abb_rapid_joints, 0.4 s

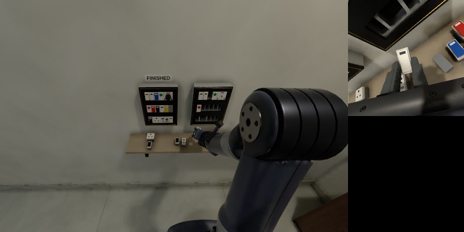R joints 3 21 120 -30 -18 49, 532 9 918, 81 11 -58, -14 -92 -37, 21. Torso joints 423. Base. Camera 26 152 1459, 77 -1 -64, -2 -100 0
MoveAbsJ [3.1,21.4,119.9,-29.5,-18.0,49.0], vmax, fine, tool0;
g_MoveTo 20.6;
Set_torso [423.0];
Set_base [0.0,0.0,0.0];

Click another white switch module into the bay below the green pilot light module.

MoveAbsJ [8.4,23.1,127.1,-22.7,-43.9,34.5], vmax, fine, tool0;
g_MoveTo 12.7;
Set_base [0.2,0.0,0.0];
